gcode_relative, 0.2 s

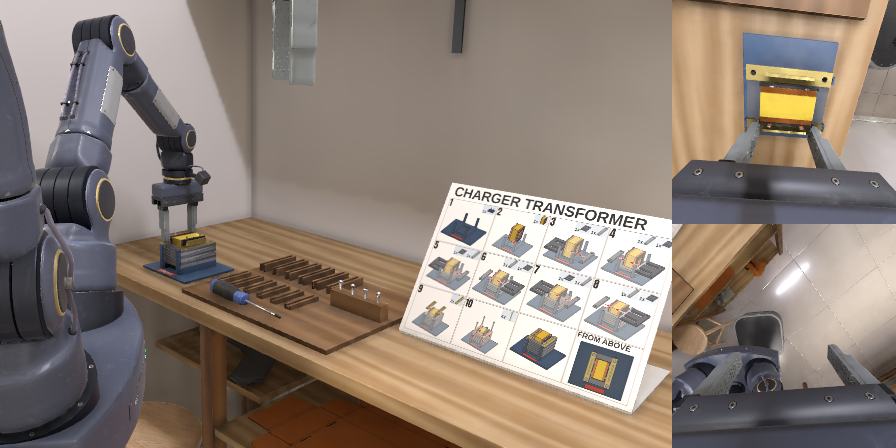R 346 -279 481, 0 0 -100, 0 -100 0, 110. L 214 642 83, -1 0 -100, -81 -59 0, 62. Base. Camera 260 -889 493, 20 95 -25, 98 -20 3

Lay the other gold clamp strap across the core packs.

T2 G91 G1 X-0.1 Y0.3 Z0.5 A0.0 B0.0 C0.0 S61.9
